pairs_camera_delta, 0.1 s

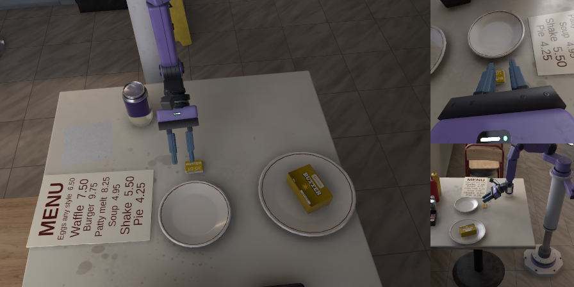R -78 35 937, 12 99 5, -99 12 -6, 30. Camera 831, -2 -59 -81

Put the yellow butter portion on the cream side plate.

position x=+12 y=-23 z=-2 rotation rx=-0.1 ry=-0.1 rz=+0.0 grip=+27
